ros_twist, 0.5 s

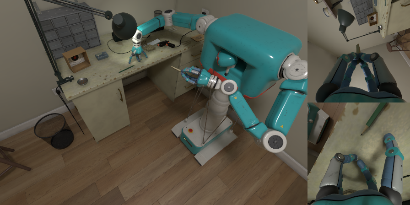R 362 -591 761, -1 -1 -100, -8 -100 1, 4, tips 0 -13 121, 76 0 122, 0 4 118, -76 0 122. L 407 -54 1025, 48 -87 3, -36 -23 -91, 4, tips 0 8 122, 5 0 122, 0 -9 123, -5 0 123. Camera 881 372 1540, -37 -52 -77, -82 57 1

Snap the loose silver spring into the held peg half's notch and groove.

right_twist: {linear: {x: 0.000, y: 0.000, z: 0.000}, angular: {x: 0.00, y: 0.00, z: 0.00}}
right_gripper: {position: 0.003}
right_thumb: {thumb_x: 0.000, thumb_y: 0.000, thumb_z: 0.000}
right_index: {index_x: 0.000, index_y: 0.000, index_z: 0.000}
right_middle: {middle_x: 0.000, middle_y: 0.000, middle_z: 0.000}
right_ring: {ring_x: 0.000, ring_y: 0.000, ring_z: 0.000}
left_twist: {linear: {x: 0.000, y: 0.000, z: 0.000}, angular: {x: 0.00, y: 0.00, z: 0.00}}
left_gripper: {position: 0.000}
left_thumb: {thumb_x: 0.000, thumb_y: 0.000, thumb_z: 0.000}
left_index: {index_x: 0.000, index_y: 0.000, index_z: 0.000}
left_middle: {middle_x: 0.000, middle_y: 0.000, middle_z: 0.000}
left_ring: {ring_x: 0.000, ring_y: 0.000, ring_z: 0.000}
